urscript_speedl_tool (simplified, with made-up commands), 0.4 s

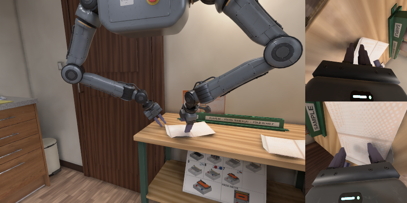R 168 323 890, -9 84 53, 14 54 -83, 66. L 46 336 966, 56 82 13, 80 -57 19, 18. Base. Camera 1164, -1 21 98, 100 3 0

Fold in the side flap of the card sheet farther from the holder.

right: speedl(in_tool([0.001, 0.015, 0.024, 0.00, 0.00, 0.00]), a=5)
right: rq_move(75)
left: speedl(in_tool([-0.011, 0.034, 0.039, 0.00, 0.00, 0.00]), a=5)
left: rq_move(207)
set_base([0.000, 0.000, 0.000])
